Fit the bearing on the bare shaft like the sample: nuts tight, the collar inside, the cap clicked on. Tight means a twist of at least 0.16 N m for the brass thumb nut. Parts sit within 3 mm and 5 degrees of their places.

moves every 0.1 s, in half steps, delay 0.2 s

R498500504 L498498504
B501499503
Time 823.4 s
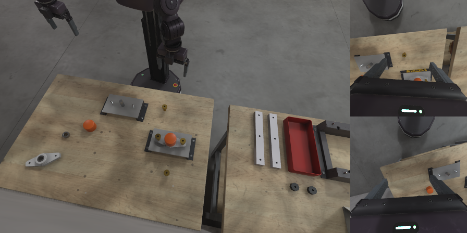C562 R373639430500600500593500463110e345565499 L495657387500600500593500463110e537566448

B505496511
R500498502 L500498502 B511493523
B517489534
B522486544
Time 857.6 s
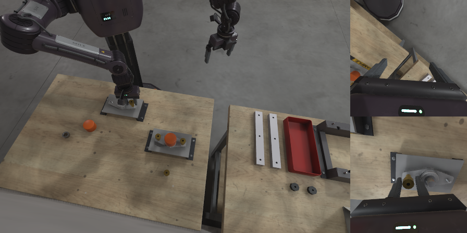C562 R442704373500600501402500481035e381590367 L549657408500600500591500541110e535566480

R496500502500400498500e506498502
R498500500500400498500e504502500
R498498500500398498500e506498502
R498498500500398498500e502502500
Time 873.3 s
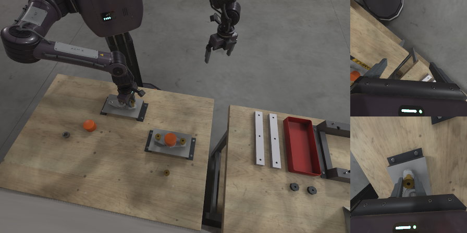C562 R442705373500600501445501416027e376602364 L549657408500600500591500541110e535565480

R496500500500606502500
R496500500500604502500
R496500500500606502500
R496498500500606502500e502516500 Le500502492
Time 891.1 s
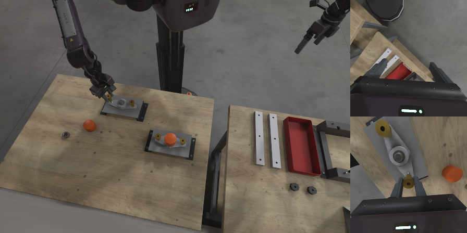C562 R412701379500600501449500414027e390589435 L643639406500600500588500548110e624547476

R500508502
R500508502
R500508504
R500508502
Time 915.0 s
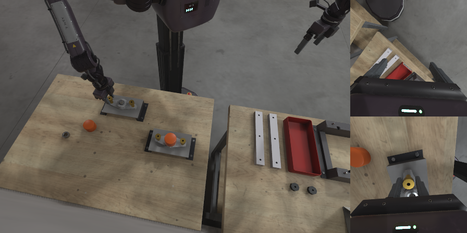C562 R412705379500600502509498600035e390579422 L643639406500600500588500548110e624547476

R500498502500394498500e501484484
R500500502500392498500
R500500502498394498500
R500498502498394498500e505486484
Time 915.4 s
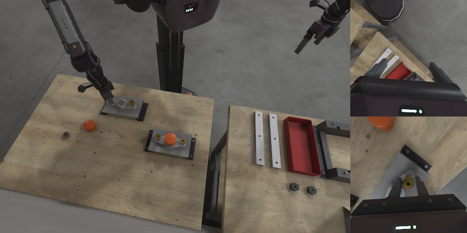C562 R412705379500600502432499574035e391575417 L643639406500600500588500548110e624547476

R500498502500392500500
R500498502500392500500e503490484
R500498502500392498500
R498500504500394498500
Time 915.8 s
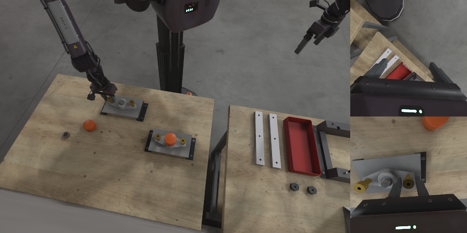C562 R412705379499600501400499499035e392572414 L643639406500600500588500548110e624547476

R500500502500394498500e505492482
R502498502500392498500
R500498502500398498481
R498500504500430500500e502498492
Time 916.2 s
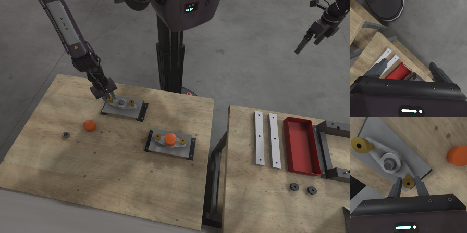C562 R412705379500600501433501426035e393569410 L643639406500600500588500548110e624547476

R500500502500470500500
R500498502500530500500
R500498504500582500500
R500498502500604502500e495512514
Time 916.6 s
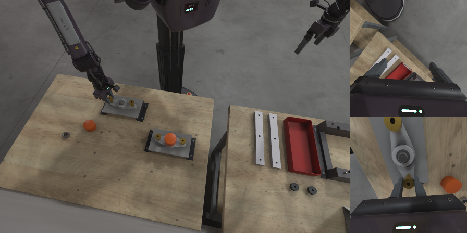C562 R412705379500600501466501406027e393569409 L643639406500600500588500548110e624547476

R500498502500608502500
R500498502500608502500e493514520
R500498502500606502500
R500498502498606502500
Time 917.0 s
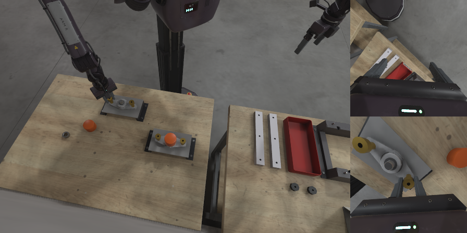C562 R412705379500600502409501458027e392572413 L643639406500600500588500548110e624547476

R500498502500606502500e495512516
R498498502500606504500
R498498502500606504500e495516518
R498498502500608504500
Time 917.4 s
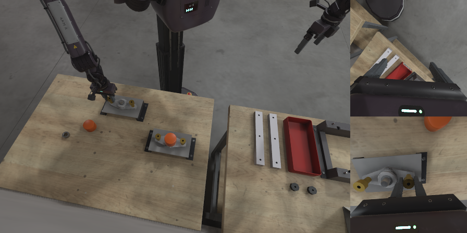C562 R412705379501600501407500538027e391574417 L643639406500600500588500548110e624547476

R498498502500606504500
R498498502500606504500e497518516
R498498504502606502500
R498498504502606502500e497520518
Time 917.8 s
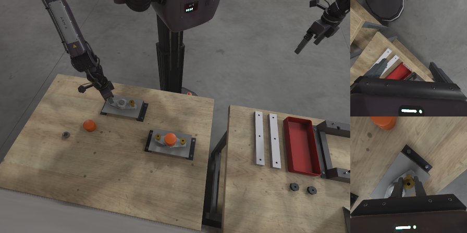C562 R412705379500600501465499594027e390578421 L643639406500600500588500548110e624547476

R498498504502608502500
R498498504502608502500e497520518
R498498504502606502500
R498498504502606502500e499526518
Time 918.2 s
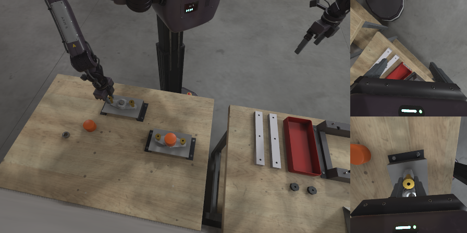C562 R412705379501600501545499589027e390582426 L643639406500600500588500548110e624547476

R498498504502606502500
R500498504500606502500
R500498504500598502500e501524516
R500498504500562502500
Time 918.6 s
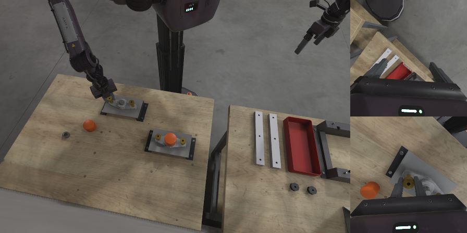C562 R412705379500600501596499527027e390587430 L643639406500600500588500548110e624547476

hold
hold
hold
R500498504500524500500
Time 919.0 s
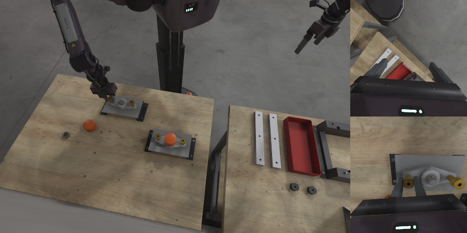C562 R412705379500600501600500491027e390589432 L643639406500600500588500548110e624547476

R500498504500548500500
R500498502500554502500e500518508
R498498502500554502500
R498498500500554500500
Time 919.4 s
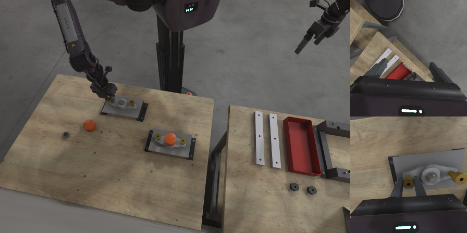C562 R412705379500600501595500469028e390591434 L643639406500600500588500548110e624547476

R498498500500554502500
R498498502500554502500e502518510
R500498502500550502500
R498498504500532502500
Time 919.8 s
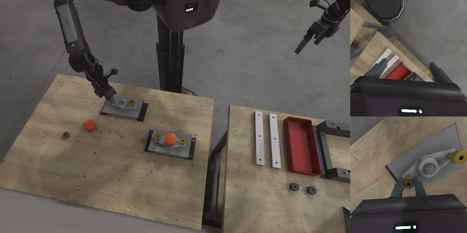C562 R412705379500600501575501434027e390594436 L643639406500600500588500548110e624547476

hold
hold
hold
R498498502500502500514
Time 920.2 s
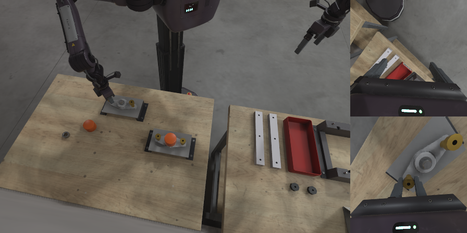C562 R412705379500600501561501421027e391595437 L643639406500600500588500548110e624547476

R498498502500502500513
hold
hold
R500498502
hold
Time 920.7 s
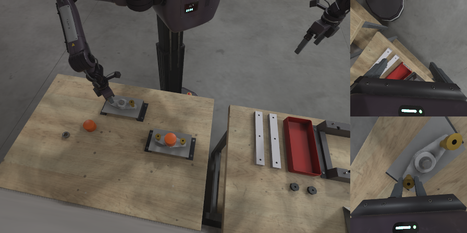C562 R412705379500600501560501420040e391595437 L643639406500600500588500548110e624547476

R500496500500498500516
R496476498
R486458491498498500500
R457470472498492500500e498494496
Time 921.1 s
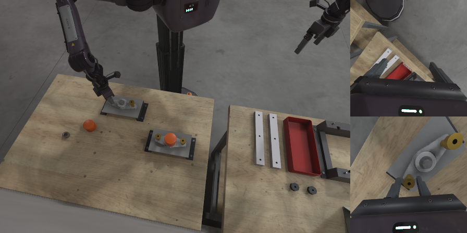C562 R412704379500600501561501421040e391594438 L643639406500600500588500548110e624547476

R430494453500488500500e493504468
R419506441500486500500e492506448
R417510440500486500500e491500442
R417514440500486500500e493502434
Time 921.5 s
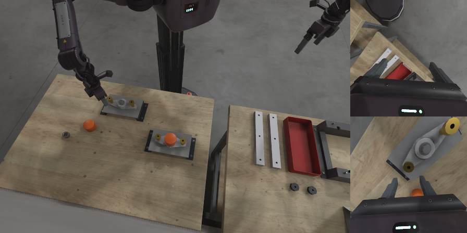C562 R401699370500600500566500425056e390594432 L644639406500600500588500548110e624547475

R419514441500486502500e497508430
R419514443498486502500
R420518445498486500500
R422524447500486500500
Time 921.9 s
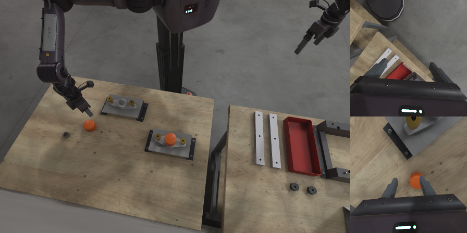C562 R383703356500600501574500432056e389595417 L643639405500600500588500548110e624548476

R424524445500486502500
R424524447498488502500e531494387
R430520453498490502500e543496388
R449514468500492502500e540508416
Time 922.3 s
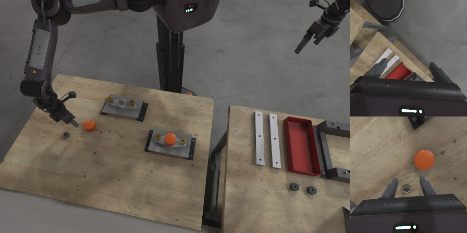C562 R365708343500600500581500441056e394594394 L643639406500600500588500548110e624547476

R469508479498494502500e528514451
R484506495e513512477
R494500504500500500500
hold
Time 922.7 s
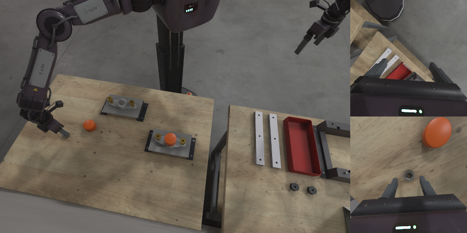C562 R355712336500600501584500446056e401596382 L643639405500600500588500548110e624547476

hold
hold
hold
R502498504
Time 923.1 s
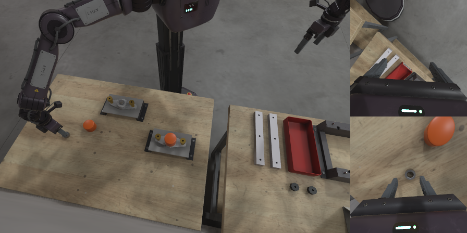C562 R355712336500600501584500446056e401597381 L643639406500600500588500548110e624547476

hold
R502496504
hold
hold
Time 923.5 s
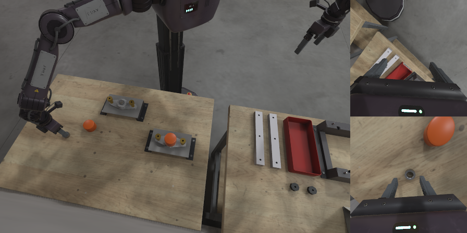C562 R355712336500600501584500446056e401596382 L643639406500600500588500548110e624547476

hold
R502522498498500500500
R504546496
R506548500
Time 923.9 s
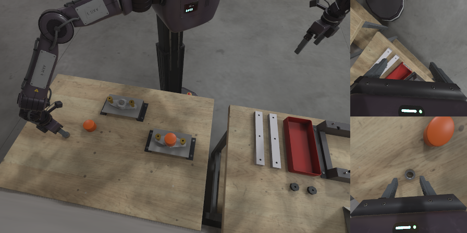C562 R355714335500600500584500446056e402597380 L643639406500600500588500548110e624547476

R504538502498498500460e512540489
R502522504498498500460e504528502
R500506506500500502460
R500498502
